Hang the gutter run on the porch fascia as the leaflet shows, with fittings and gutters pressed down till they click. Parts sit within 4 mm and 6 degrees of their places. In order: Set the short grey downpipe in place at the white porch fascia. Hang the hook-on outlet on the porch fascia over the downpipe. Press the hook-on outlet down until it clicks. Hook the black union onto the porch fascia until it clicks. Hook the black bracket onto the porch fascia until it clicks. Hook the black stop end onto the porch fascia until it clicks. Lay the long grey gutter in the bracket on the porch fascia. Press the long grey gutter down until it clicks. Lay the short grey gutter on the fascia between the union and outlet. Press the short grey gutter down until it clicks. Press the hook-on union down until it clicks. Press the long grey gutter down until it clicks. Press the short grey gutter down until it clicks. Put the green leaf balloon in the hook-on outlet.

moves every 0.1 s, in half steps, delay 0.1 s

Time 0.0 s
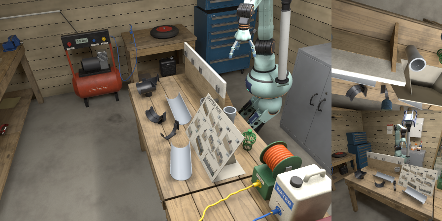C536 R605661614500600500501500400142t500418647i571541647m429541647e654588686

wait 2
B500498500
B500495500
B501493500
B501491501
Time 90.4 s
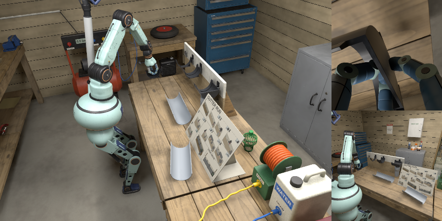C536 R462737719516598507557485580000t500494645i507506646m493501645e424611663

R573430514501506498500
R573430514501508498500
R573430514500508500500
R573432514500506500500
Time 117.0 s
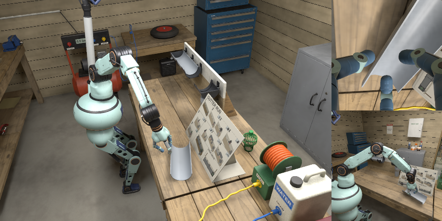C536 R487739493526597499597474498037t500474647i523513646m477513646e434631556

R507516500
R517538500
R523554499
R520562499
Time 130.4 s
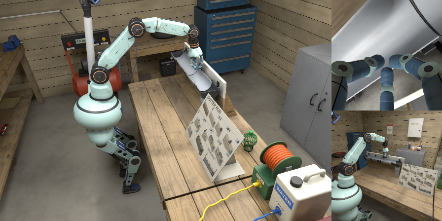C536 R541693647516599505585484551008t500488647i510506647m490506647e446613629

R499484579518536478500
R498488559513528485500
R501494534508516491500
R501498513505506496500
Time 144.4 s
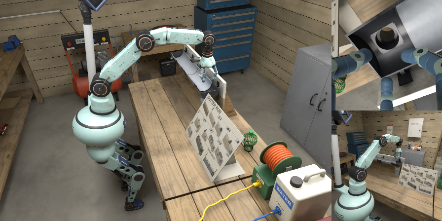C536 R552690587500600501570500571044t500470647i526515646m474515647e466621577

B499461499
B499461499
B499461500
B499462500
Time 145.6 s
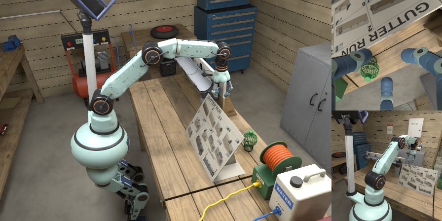C536 R564690541500600501571500571044t500470647i526515646m474515647e478621533

B499479499
B500482499
B500485500
B500488500
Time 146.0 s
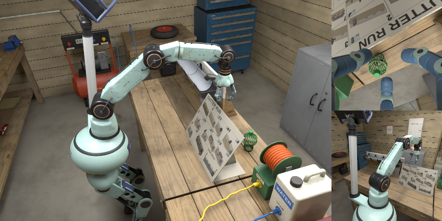C536 R566690533500600501571500571044t500470647i526515646m474515647e480621525

B500491500
B500494500
hold
hold
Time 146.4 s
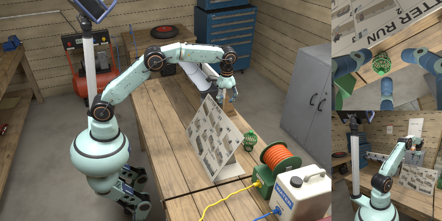C536 R567690529500600501571500571044t500470647i526515646m474515647e480621522

hold
R520510492500516493500
R543522479500534486500
R559536470502548482500
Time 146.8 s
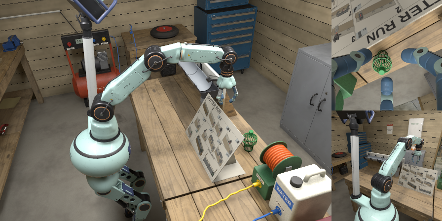C536 R570691528503600500576497565044t500470647i526515646m474515647e482623522

R566544467505556479500
R571554466506558477500
R571564466508556477500
R566578467508552477500
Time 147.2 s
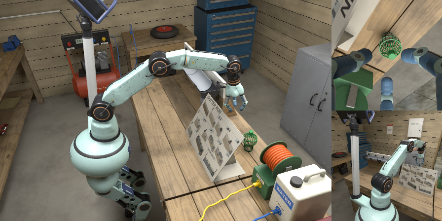C536 R585701521518598499594483529044t500470647i526515646m474515647e488631519

R558582472509548480500
R546574478510538482500
R535556485507526486500
R518532491503514492500
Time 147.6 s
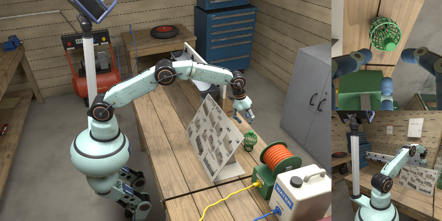C536 R596717516530595498595470497044t500470647i526515646m474515647e493640517

hold
hold
hold
R506520499
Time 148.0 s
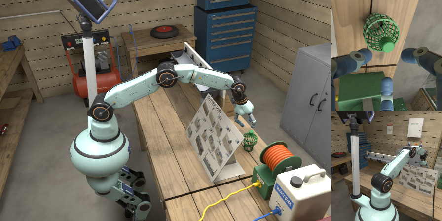C536 R598720515532595497594468493044t500470647i526515646m474515647e493640517

R514542500
R520556499
R520556499
R516548498
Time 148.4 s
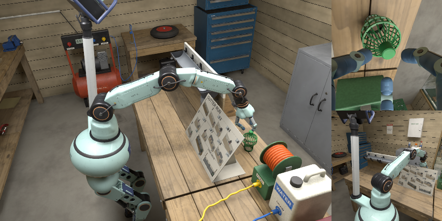C536 R601729515532595497594468493044t500470647i526515646m474515647e497650517

R513536499
R507520500
hold
hold
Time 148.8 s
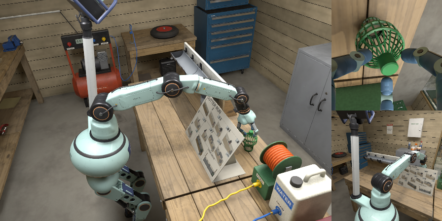C536 R603735515532595497594468493044t500470647i526515646m474515647e499655517

hold
Rt500505500i496498500m504498500
hold
Rt500505500i496498500m504498500
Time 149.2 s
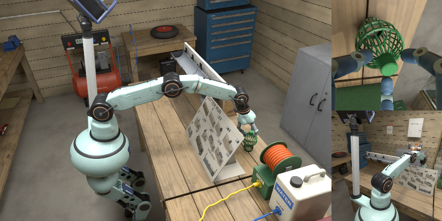C536 R603735515532595497594467493038t500473647i524514647m476514647e498655517

Rt500505500i496498500m504497500
Rt500505500i496498500m504497500
Rt500505500i496498500m504497500
Rt500505500i496497500m504498500
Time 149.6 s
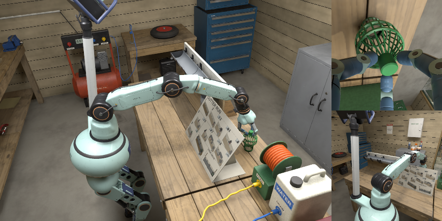C536 R603735515532595497594467493028t500479647i519511647m481511647e498654517

Rt500505500i496497500m504498500
Rt500505500i496497500m504498500
Rt500501500i499500500m505497500
Rt500503498i496497498m504498498
Rt500505497i493496496m506497496
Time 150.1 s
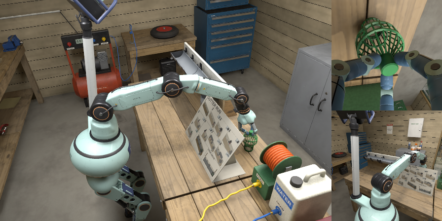C536 R603735515532595497594467493022t500482647i518510647m484509648e498654517

R500496500t500504498i495497497m503498497
R500474500m503498498
R499448502
R488426514500498500500
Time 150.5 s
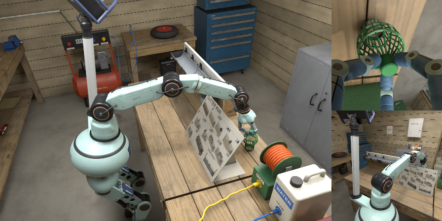C536 R603731515533595497594467493020t500483647i517510646m484509646e498652517

R478414529502496501500
R466412542501494503500
R461418551501492503500
R459420554499492502500
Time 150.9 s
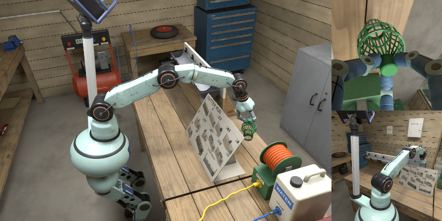C536 R598714522532595499595468496020t500483647i516510646m484509646e491637520

R459418554499492502500
R459420554501492503500m504498499
R460418552501492503500t500504498m505498498
R460420552499494504500
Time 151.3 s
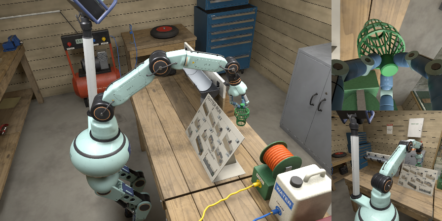C536 R589696534531595501595469502020t500483646i516510646m484509646e482624525

R459420554499494504500i495497498
R459422554501492503500
R459422554501492503500i496497499m504498499
R456426557501492503500t500503499m503498499
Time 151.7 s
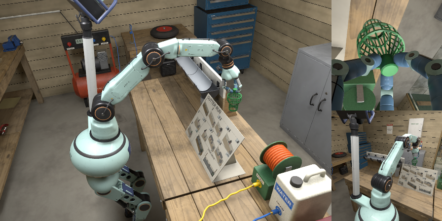C536 R580678545529596502595471507020t500483646i516510646m484509646e475616529

R453432562501490503500
R447444571501490503500
R444460576501490503500
R439480579501488503500
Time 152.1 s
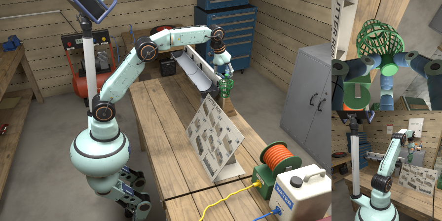C536 R569665560528596504595472514020t500483647i516509647m484509646e467610533

R438498581501488503500
R438510581501488503500
R439518579501488503500
R451516566501490503500
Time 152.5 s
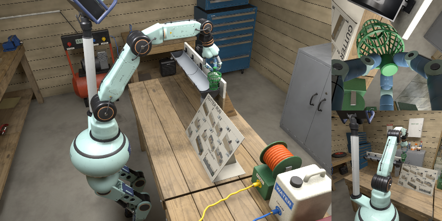C536 R556665577526596506594473522020t500483647i516509647m484509646e459606537

R464512550501494503500
R480506525i496497498
R493502507500498500500
hold
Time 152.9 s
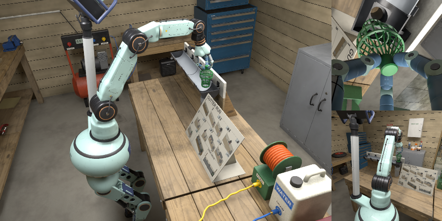C536 R549667586525597507593474526020t500483647i516509647m484509646e457605539

Rm504498498
R502504504
R511518519502500497500
R518534534503500495500
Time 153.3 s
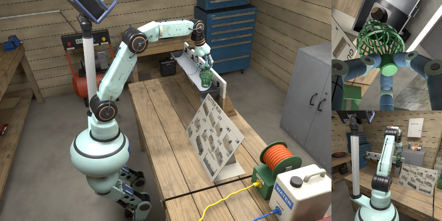C536 R549668587525597507593474526020t500483647i516509647m484509646e458606540

R514556526
R505570511
R500566500501500498500t500505498
R498558499i495497497
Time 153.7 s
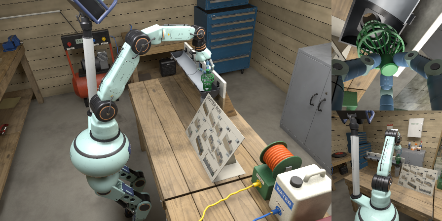C536 R551680591527596508592472526020t500483647i516509647m484509646e460608542

R500548500
R500542500
R500538500
R500534500
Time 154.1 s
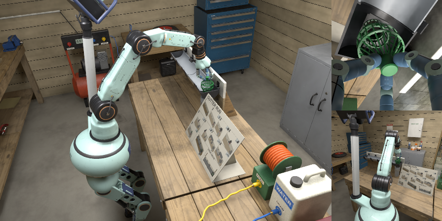C536 R551691591527596509592471526020t500483646i516509646m484509646e462609543

R500522500
hold
hold
hold
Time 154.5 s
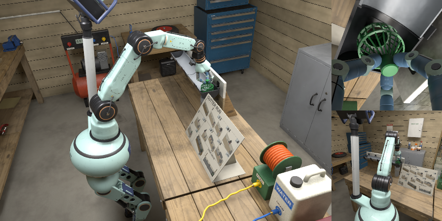C536 R551694591527596509592471526020t500483646i516510646m484509646e462610543

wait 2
R500500500t500502499i498498499m502499499
Rt500499500i499500500m501500500
R500498500t500498500i502501500m498501500
R500496500t500496500i504502500m496502500
R498492499t500490500i508505500m491505500
R496484499i507504500m493504500
R489468498i504502500
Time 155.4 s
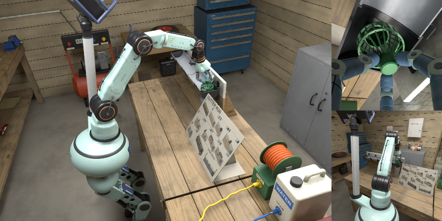C536 R551693591527596509592471526033t500476646i522513646m479512646e462609543

R485448494
R478428493
R476416493
R474410492
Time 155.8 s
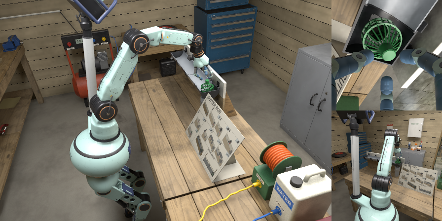C536 R547681590527596509592471526040t500472646i524514646m476514646e456604540

R475412490
R480428494
R486448495
R494474498
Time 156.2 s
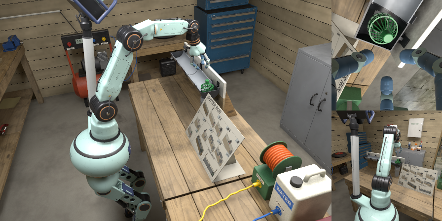C536 R542663588528596509592471526040t500472646i524514646m476514646e451600537

hold
R500500500
hold
hold
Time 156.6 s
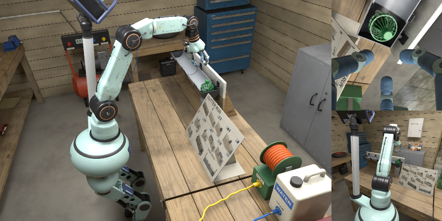C536 R542661588527596509592471526040t500472646i524514646m476514646e451600537

hold
hold
hold
hold
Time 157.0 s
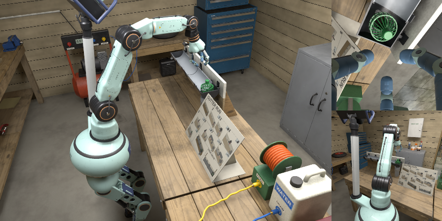C536 R542661588527596509592471526040t500472646i524514646m476514646e451600537

hold
hold
hold
hold
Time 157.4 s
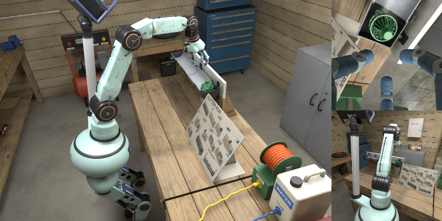C536 R542661588527596509592471526040t500472646i524514646m476514646e451600537

done
